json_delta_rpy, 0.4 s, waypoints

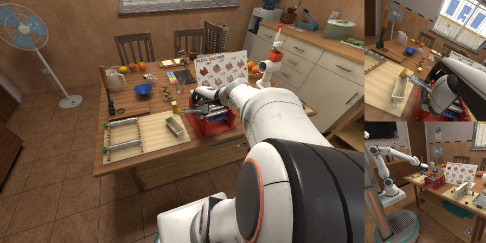R 524 -97 173, 19 21 -96, 98 -3 19, 9, tips 24 45 154, 25 87 156, 9 65 89, -14 61 79, -31 59 72. Base. Head -18 46. Camera 17 131 675, 66 -21 -72, -30 -95 0

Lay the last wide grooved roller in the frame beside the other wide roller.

{"arm": {"position": {"x": 3.3, "y": -115.4, "z": -22.9}, "rotation": {"roll": -11.6, "pitch": -21.5, "yaw": 2.2}, "grip": 0.00, "thumb": {"thumb_x": 1.1, "thumb_y": 10.8, "thumb_z": -4.2}, "index": {"index_x": 1.9, "index_y": -10.6, "index_z": -4.9}, "middle": {"middle_x": 0.0, "middle_y": -0.7, "middle_z": 0.8}, "ring": {"ring_x": -0.2, "ring_y": 0.4, "ring_z": -0.3}, "little": {"little_x": 0.6, "little_y": 0.0, "little_z": 0.0}}, "base": {"forward": -0.1, "left": 0.0, "turn_left": 0.0}, "head": {"pan": 0.1, "tilt": 0.0}}
